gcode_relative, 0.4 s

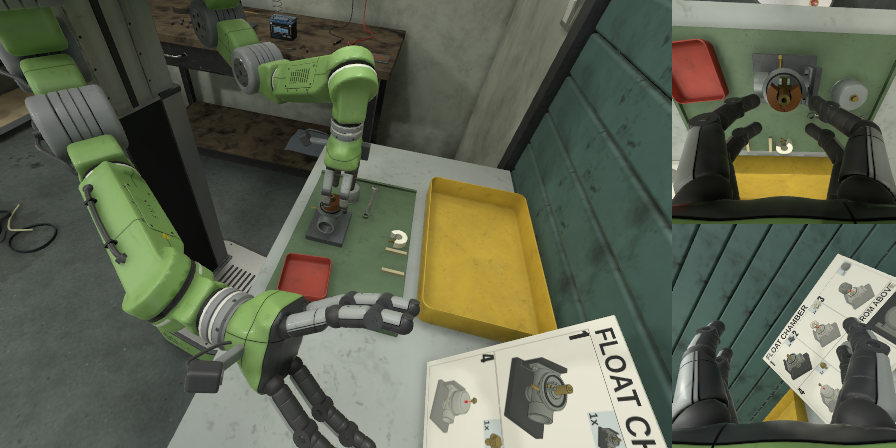R 671 -357 293, 99 -1 11, 9 -59 -80, 126, tips 18 -74 147, 18 74 147, -18 74 147, -18 -74 147. L 461 39 128, 0 0 -100, -20 98 0, 53, tips 19 35 146, 18 -35 147, -18 -35 146, -18 35 146. Base. Camera 657 -460 591, -26 64 -72, 90 43 7

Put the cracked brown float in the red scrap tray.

T2 G91 G1 X-0.3 Y0.0 Z-18.0 A0.0 B0.0 C0.0 S54.0
